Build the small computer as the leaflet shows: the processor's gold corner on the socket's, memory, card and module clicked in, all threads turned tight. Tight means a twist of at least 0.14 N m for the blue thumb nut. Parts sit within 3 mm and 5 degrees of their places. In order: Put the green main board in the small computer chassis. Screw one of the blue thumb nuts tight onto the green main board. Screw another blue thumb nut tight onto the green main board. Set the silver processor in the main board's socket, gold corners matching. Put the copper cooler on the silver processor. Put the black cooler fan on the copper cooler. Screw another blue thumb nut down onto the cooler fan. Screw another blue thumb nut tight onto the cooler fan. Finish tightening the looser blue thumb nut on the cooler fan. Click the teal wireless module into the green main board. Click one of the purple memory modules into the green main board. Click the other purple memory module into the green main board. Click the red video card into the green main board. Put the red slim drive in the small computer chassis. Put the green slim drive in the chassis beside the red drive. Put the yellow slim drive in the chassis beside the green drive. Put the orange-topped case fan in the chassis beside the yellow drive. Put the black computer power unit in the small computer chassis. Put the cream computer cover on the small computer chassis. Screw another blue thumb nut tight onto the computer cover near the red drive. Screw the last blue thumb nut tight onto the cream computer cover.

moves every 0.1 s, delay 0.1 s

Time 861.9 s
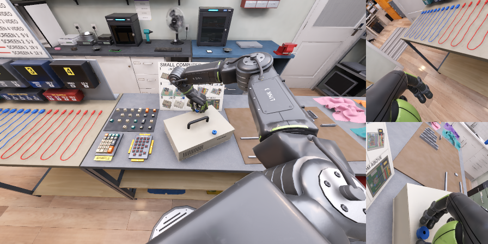C548 R519612374500600499599500486020t515528624i523563626m507564625r490541565l479539559e551540336 L357585243500600500589500455040t515480624i523426626m506426625r490460566l479461560e385559158 E472548

Rt500499500i500494500m500495500
Ri500494500m500495500
Rt500501500i500498499m500499500
Rt501514497i499494498m499496498r500500499l500500499
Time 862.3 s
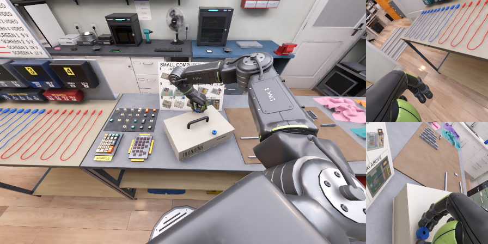C548 R519612374500600499599500486016t515527624i524558626m507559626r490541565l479539559e551540336 L357585243500600500589500455040t515480624i523426626m506426625r490460566l479461560e385559158 E472548

Rt503525492i498489495m499491495r500500497l500500498
Rt504532487i497485493m499487493l501500497
R502499499500503500500t503529488r500500497
R502499499500516500500t503529488i497483493m500487493r500500497l501501497
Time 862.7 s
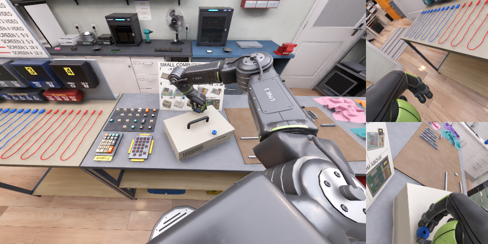C548 R519612373500600499599500485011t515531624i524558625m506558624r490540563l479539557e551540336 L357585243500600500589500455040t515480624i523426626m506426625r490460566l479461560e385559158 E472548

R502499499500531500500m500487494
R501499498500541500500i496484494r500500497l500500498
R501499498500541500500t506529488i495486495l500500498
R501499498500525500500t508526490i495488495m498487494r500501497l500500498
